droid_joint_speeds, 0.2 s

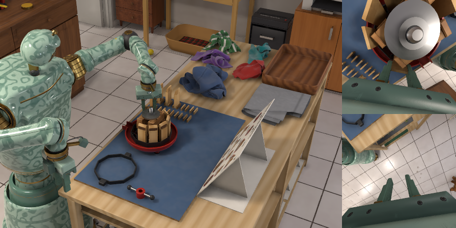R joints 144 52 -113 81 -115 130 -93, 536 -370 293, 0 1 -100, 95 -30 0, 34. L joints 126 70 -109 120 -117 108 -39, 443 331 124, 0 1 -100, -80 -59 0, 36. Torso joints 217. Base. Camera 1311 -1154 1297, -37 73 -57, 89 46 1

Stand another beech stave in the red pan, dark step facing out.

[0.00, 0.00, 0.00, 0.00, 0.00, 0.00, 0.00, 0.69, 0.00, -0.01, 0.00, -0.01, 0.00, 0.01, -0.01, 0.57, 0.000, 0.000, 0.000, 0.00]
